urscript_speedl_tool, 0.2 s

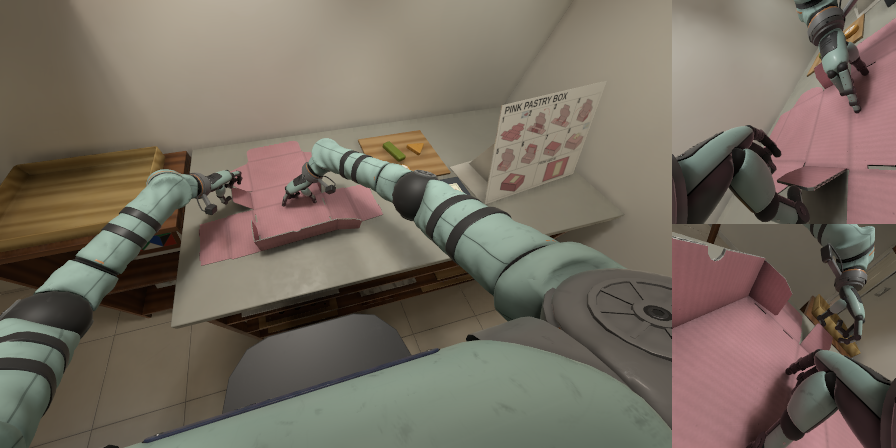R -111 588 453, -2 100 0, -99 -2 -15, 63, tips 13 -14 101, 13 87 104, 5 37 62. L -298 538 454, 9 97 22, -39 24 -89, 28, tips 13 -12 90, 13 -68 91, 5 -37 62. Base. Head -14 53. Camera 1398, 2 84 53, 100 -2 0

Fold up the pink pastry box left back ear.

speedl(in_tool([0.000, 0.000, 0.000, 0.00, 0.00, 0.00]), a=5) # right
rq_move(103) # right
set_thumb([-0.005, 0.006, 0.006]) # right
set_index([0.000, 0.000, 0.000]) # right
set_middle([0.000, 0.000, 0.000]) # right
speedl(in_tool([0.000, 0.000, 0.000, 0.00, 0.00, 0.00]), a=5) # left
rq_move(158) # left
set_thumb([-0.002, 0.006, 0.002]) # left
set_index([0.000, 0.000, 0.000]) # left
set_middle([0.000, 0.000, 0.000]) # left
set_base([0.000, 0.000, 0.00])
set_head([0.00, 0.00])
